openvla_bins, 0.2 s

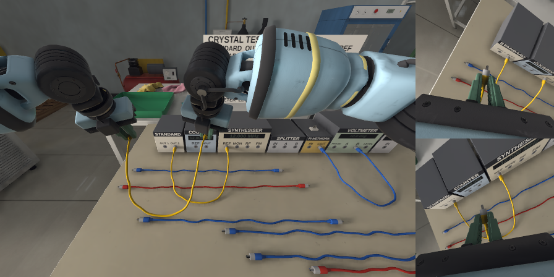R -4 -14 430, -2 46 89, 96 27 -11, 13. L -233 -11 431, 2 46 89, 96 -25 11, 13. Base. Head 0 37. Camera 445, 0 -80 -60

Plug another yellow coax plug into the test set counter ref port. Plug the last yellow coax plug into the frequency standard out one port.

113 126 163 130 106 124 0 142 125 162 130 149 130 0 128 128 128 128 128
